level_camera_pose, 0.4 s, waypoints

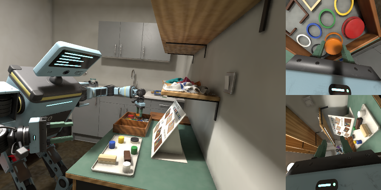R -255 247 558, 87 -1 50, 1 100 0, 44. L 0 399 1393, -1 100 0, -49 -1 87, 53. Base. Camera 1259, 1 15 99, 100 -9 0
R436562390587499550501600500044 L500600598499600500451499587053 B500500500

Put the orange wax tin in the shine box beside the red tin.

L500601598499600500451499587043
